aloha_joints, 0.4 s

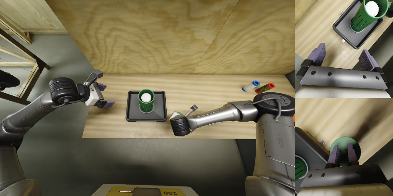R joints 78 39 -117 136 -142 98 141, 362 -192 116, 42 -30 -86, -58 -81 0, 22. L joints 44 61 -42 133 -104 73 5, 427 212 268, 31 -48 -82, -83 -55 1, 94. Torso joints 368. Base. Head 2 66. Camera 220 2 714, 41 1 -91, 3 -100 0
[0.761, 1.066, -0.732, 2.320, -1.819, 1.276, 0.083, 1.00, 1.358, 0.676, -2.033, 2.375, -2.475, 1.719, 2.461, 0.24, 0.368, 0.000, 0.000, 0.000, 0.027, 1.151]

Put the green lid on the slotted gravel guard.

[0.770, 1.065, -0.728, 2.321, -1.811, 1.284, 0.086, 1.00, 1.581, 0.701, -1.920, 2.399, -2.262, 1.648, 2.199, 0.19, 0.364, 0.000, 0.000, 0.000, 0.028, 1.151]
